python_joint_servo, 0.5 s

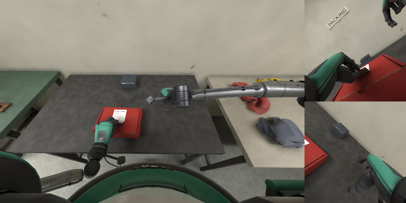R joints 87 44 -107 126 34 -70 89, 414 -61 173, 4 1 -100, 99 15 4, 80, tips 15 -1 124, 23 94 126, 6 94 126, -10 40 66, -21 39 60. L joints -9 66 -59 127 -75 -67 117, 335 200 110, 73 -3 -68, -68 0 -73, 0, tips 15 -41 124, 24 -51 125, 4 -52 124, -10 -43 56, -22 -42 51. Torso joints 355. Base. Head 1 50. Camera 90 1 606, 62 1 -79, 1 -100 0
right.servo_j([1.516, 0.773, -1.868, 2.206, 0.586, -1.224, 1.548])
right.gripper.move(0.080)
right.move_thumb(0.015, -0.001, 0.124)
right.move_index(0.023, 0.094, 0.126)
right.move_middle(0.006, 0.094, 0.126)
right.move_ring(-0.010, 0.040, 0.066)
right.move_little(-0.021, 0.039, 0.060)
left.servo_j([-0.158, 1.151, -1.026, 2.223, -1.317, -1.166, 2.048])
left.gripper.move(0.000)
left.move_thumb(0.015, -0.041, 0.124)
left.move_index(0.024, -0.051, 0.125)
left.move_middle(0.004, -0.052, 0.124)
left.move_ring(-0.010, -0.043, 0.056)
left.move_little(-0.022, -0.042, 0.051)
torso.move(0.355)
base.move(0.000, 0.000, 0.000)
head.move(0.010, 0.873)

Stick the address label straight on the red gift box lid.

right.servo_j([1.516, 0.773, -1.868, 2.205, 0.587, -1.223, 1.547])
right.move_thumb(0.015, 0.000, 0.124)
right.move_index(0.024, 0.094, 0.126)
right.move_little(-0.021, 0.039, 0.059)
left.servo_j([-0.056, 1.263, -0.924, 2.398, -0.688, -1.033, 1.710])
left.gripper.move(0.001)
left.move_thumb(0.015, -0.038, 0.124)
left.move_index(0.024, -0.054, 0.125)
left.move_middle(0.003, -0.056, 0.124)
head.move(0.012, 0.873)
